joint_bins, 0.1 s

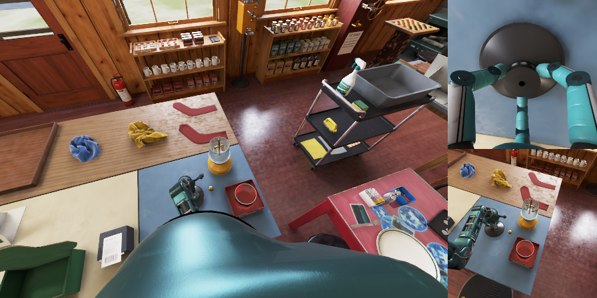R joints -14 2 86 -20 -53 -148, 451 59 846, 0 0 -100, -98 19 0, 48, tips 0 -32 152, 28 16 153, -28 16 152. Torso joints 825. Camera 99 -22 1710, 55 -18 -81, -31 -95 0

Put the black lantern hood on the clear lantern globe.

128 128 135 130 122 125 57 128 128 128 128 128 128 128 128 128 128
